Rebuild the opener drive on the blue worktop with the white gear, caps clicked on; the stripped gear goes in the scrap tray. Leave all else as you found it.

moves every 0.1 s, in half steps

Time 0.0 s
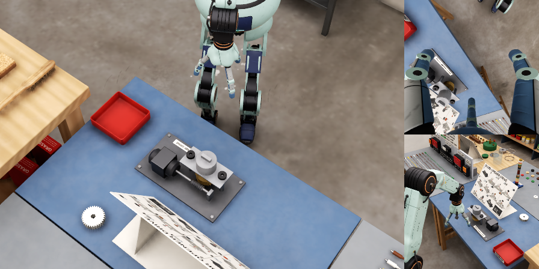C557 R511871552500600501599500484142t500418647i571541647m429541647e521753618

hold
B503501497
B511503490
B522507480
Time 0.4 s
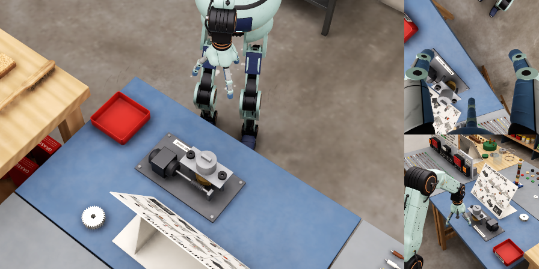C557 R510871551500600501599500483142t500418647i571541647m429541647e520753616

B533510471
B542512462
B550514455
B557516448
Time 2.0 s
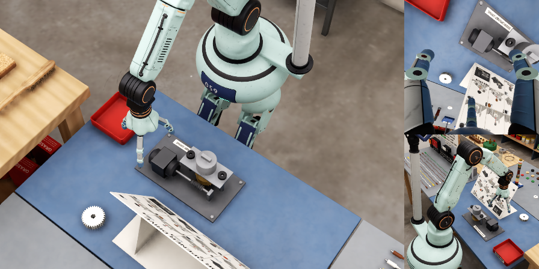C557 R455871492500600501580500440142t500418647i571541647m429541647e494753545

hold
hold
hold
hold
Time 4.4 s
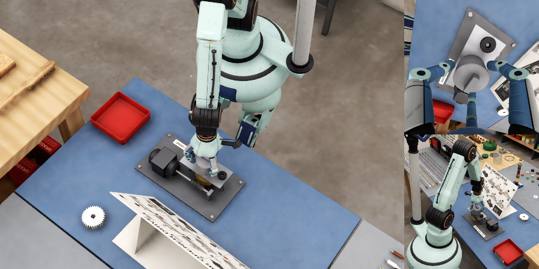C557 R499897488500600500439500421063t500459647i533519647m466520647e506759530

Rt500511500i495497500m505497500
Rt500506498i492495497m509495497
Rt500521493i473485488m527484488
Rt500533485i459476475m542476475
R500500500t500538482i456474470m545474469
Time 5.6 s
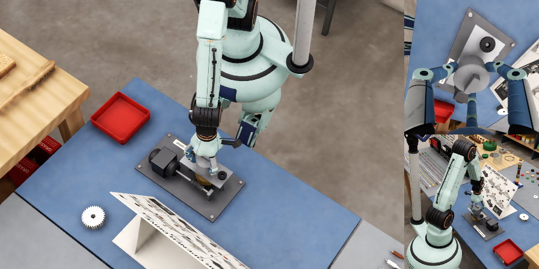C557 R499896488500600500439500421057t500464646i531518646m468519646e506758532

R500458500t500528489i465480481m536479481
R504446499t500510497i487493496m514492496
R514444496t500501500i499500500m501500500
R542460481t500501500
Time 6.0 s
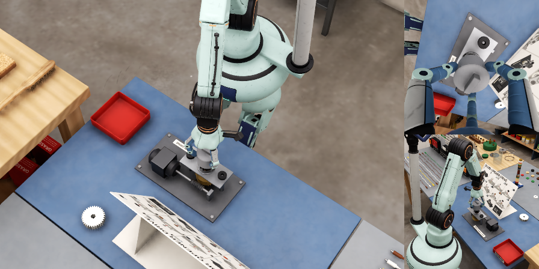C557 R501885488500600500439500421059t500463646i532519646m467520647e509753539

R574482468t500500501i498499500m502498500
R591494461t500508498i489493497m512492497
R596498459t500516496i479487493m521486493
R599500457499500497500t500523492i472484488m528483488
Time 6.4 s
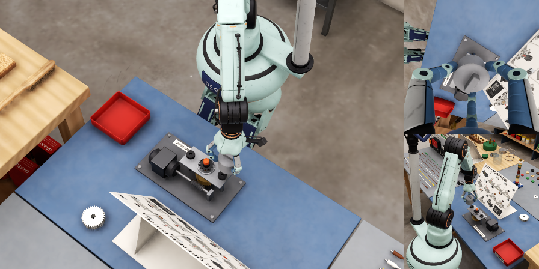C557 R518882480499600500439500421059t500462646i532518646m467519647e516754536

R601500458t500520494i476486490m525486490
R601500458t500516496i480489493m521488493
R599500457t500513497i484491495m517490495
R599500457t500511498i486493496m515491496
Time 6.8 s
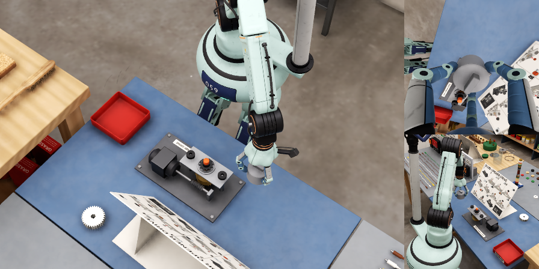C557 R540882470499600500439500421058t500462646i531518646m467519647e525758529

R599500457t500510497i488494496m513492496
R599500457t500509498i489494497m512493497
R599502457i490495497m511494497
R598506459i489494497m512493497
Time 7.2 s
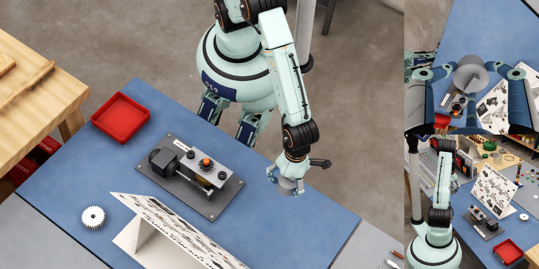C557 R561882461499600500439500421059t500462646i532518647m467519647e536765523

R596512460t500510498i488494497
R584532463499498497500i487493496m513492496
R569556471
R544580481
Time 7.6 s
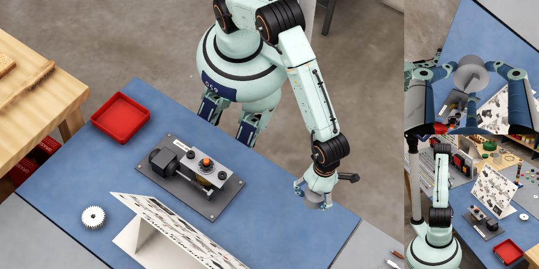C557 R579889453500600500439500420059t500462647i532518646m467519647e547776515

R523592489i488494497m512493497
R508596496
R500592500
R498574499t500509498
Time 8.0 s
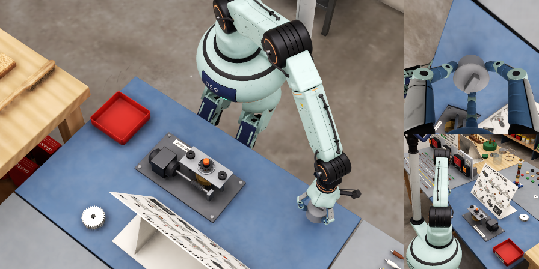C557 R583909452500600500439500420059t500462647i532518647m467520647e551788508

R498556499i489494497m511493497
R498540499t500508498i489495497
R497526501m511494497
R500514500
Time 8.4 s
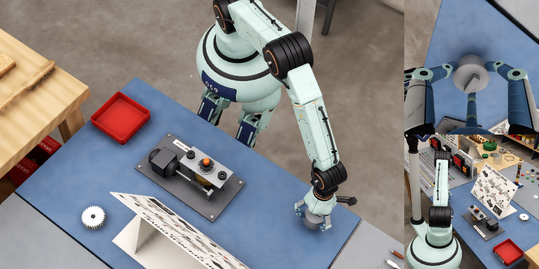C557 R582919451500600500439500420059t500462647i532518647m467519647e552794505

R500504500
Rt500509498i489494497m512493497
hold
Rt500507499i491495498m509495498
Rt500502499i497498499m503498499
Rt500499500i501501500m499501500
R500498500t500497500i503502500m497502500
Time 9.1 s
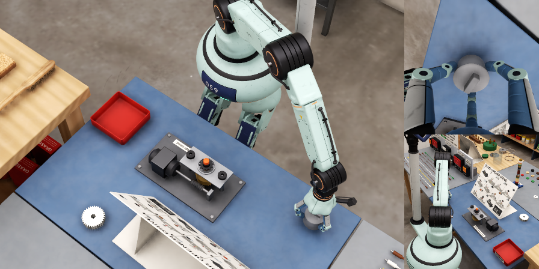C557 R582919451500600500440500420061t500461647i533518647m466520647e553795505

R500494500t500495500i504503500m496503500
R500482500t500492500i508505500m493503500
R500468500t500495500i506504500m495502500
R500454500502500501500i504502500m497501500
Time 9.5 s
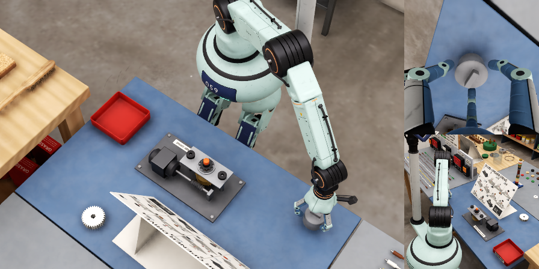C557 R582915451500600499440500420075t500454647i539523647m461523647e552792506

R499442502
R495430503
R485420506t500506500i495497500m505497500
R465420516t500512500i490494500m510494500
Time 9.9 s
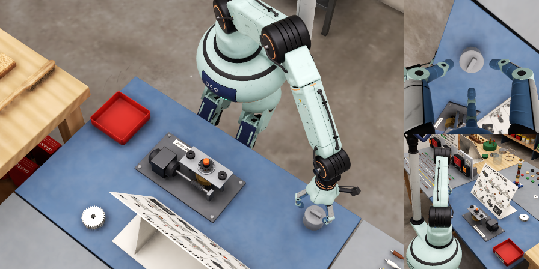C557 R581901452500600500440500420075t500455647i540523647m460523647e549782511

R443430525t500512500i489494500m511494500
R421452533t500512500i489494500m511494500
R409476537t500512500i489494500m511494500
R404492540
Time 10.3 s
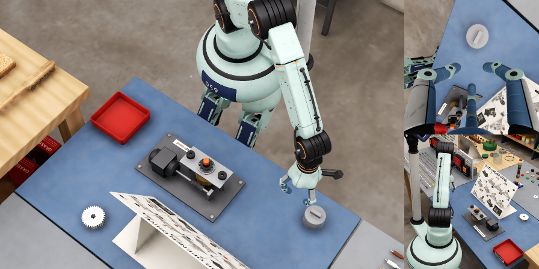C557 R565890459501600500440500420046t500470647i527516647m473516647e539770518

R406498540t500508497i490494496m510494496
R404500541499500502500t500504500i496498500m504497500
R404500541t500508497i490494496m511494496
R404500541t500517493i480488489m520488489
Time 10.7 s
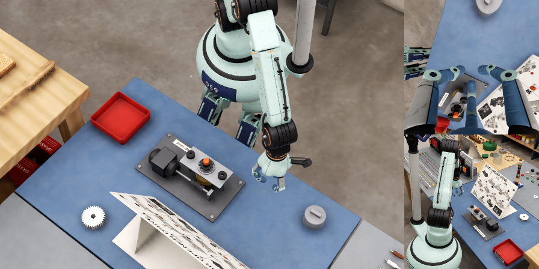C557 R547890467501600499440500420029t500477646i519511645m481511646e528762524

R406500540t500503499i495497498m505497498
R406500540t500494503i506504504m493504504
R404500541501500503500
R404500541
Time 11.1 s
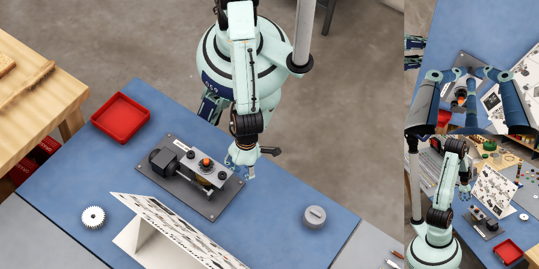C557 R524890477501600499440500420022t500480646i516509645m484509646e518758530

R404500540
R407498538
R414502536i501500500
R436512527
